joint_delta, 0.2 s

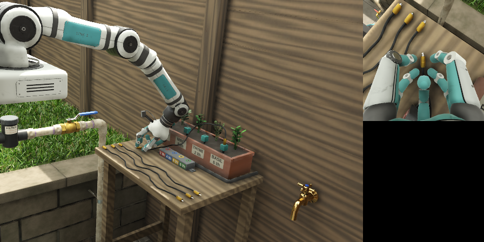R joints -3 90 46 30 67 3, 642 143 815, -32 44 -84, 87 -21 -44, 33, tips 0 -37 147, 35 -12 147, 12 12 146, 13 -17 93, -15 -7 146. Torso joints 865. Camera -269 -1042 1432, 65 69 -31, 75 -66 10

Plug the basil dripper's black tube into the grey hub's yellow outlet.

R499505497500500500504t500500500i500500500m496510502r500500501l494506503
